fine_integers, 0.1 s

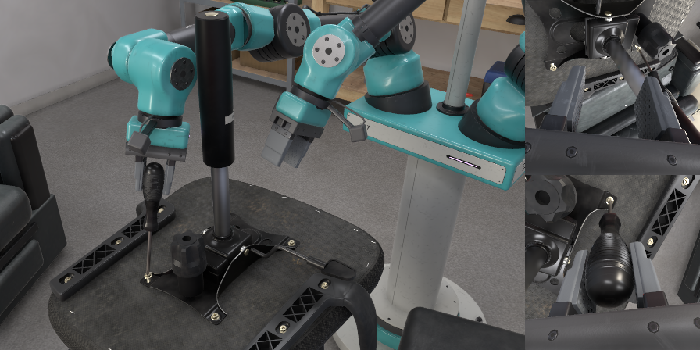R 894 -113 975, 27 4 -96, 70 -70 17, 33. L 720 16 1000, 47 -13 -87, 88 8 47, 49. Camera 1319 519 1450, -63 -57 -53, -67 74 0
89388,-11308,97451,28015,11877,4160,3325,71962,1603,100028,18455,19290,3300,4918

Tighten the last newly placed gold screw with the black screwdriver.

89315,-11377,97251,30567,5371,4371,5,71965,1608,100022,18455,19291,3299,4918
